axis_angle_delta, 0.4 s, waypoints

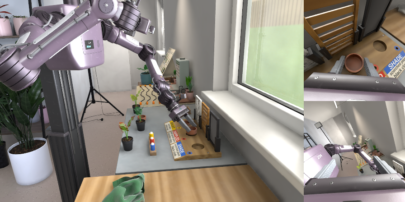R 404 -105 562, -21 97 -7, 91 17 -38, 110. L 583 107 57, 69 -26 -68, -35 -94 0, 54. Base. Camera 700 -906 522, -29 91 -30, 96 29 -5

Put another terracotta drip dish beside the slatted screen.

right position: 0.0 0.0 0.0
left position: 0.0 -0.1 -0.3; rotation: 0.34 -0.94 0.02 0.2; gripper: 5.2
